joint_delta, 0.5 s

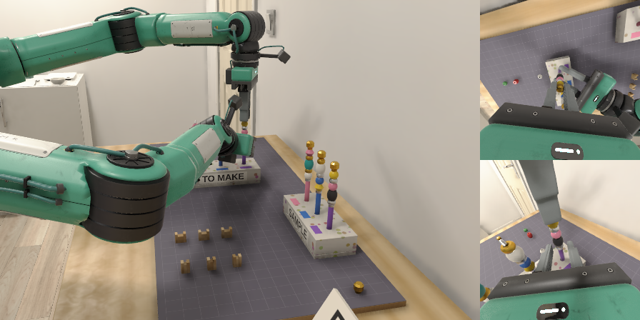R joints 79 18 -91 86 -131 23 -145, 713 139 97, 51 76 -41, 83 -56 -1, 30. L joints 102 23 -95 69 -79 93 -156, 716 142 181, 0 0 -100, -37 -93 0, 15. Torso joints 550. Base. Camera 497 -869 450, 19 92 -35, 98 -20 0

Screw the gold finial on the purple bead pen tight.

L499514503521495484507485 B500500500
